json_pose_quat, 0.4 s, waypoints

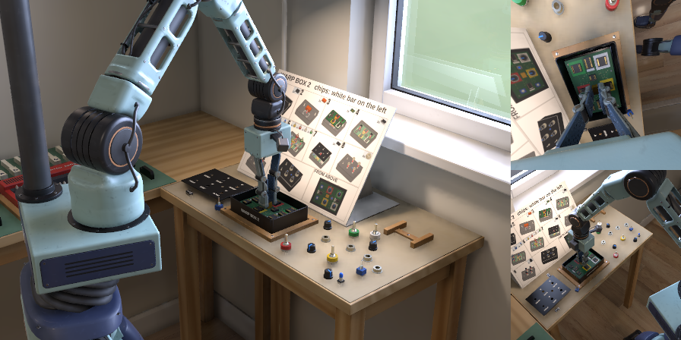R 447 252 858, 1 1 -100, -95 -31 -1, 13. Base. Camera -163 -1256 1650, 33 85 -41, 93 -36 0
{"arm": {"position": [0.447, 0.252, 0.858], "rotation": [0.006, -0.808, 0.589, -0.002], "gripper": 0.013}, "base": [0.000, 0.000, 0.000]}

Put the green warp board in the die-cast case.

{"arm": {"position": [0.448, 0.252, 0.857], "rotation": [0.003, -0.805, 0.593, -0.002], "gripper": 0.028}}
